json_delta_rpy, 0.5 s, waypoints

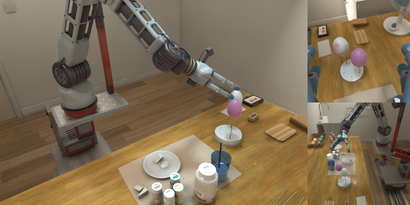R 790 423 1080, 20 82 -54, 97 -24 0, 126, tips 19 -74 147, 18 74 147, -18 74 147, -18 -74 147. Base. Camera 1319 -180 1460, -74 43 -51, 53 85 -5

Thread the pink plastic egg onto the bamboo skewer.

{"done": true}
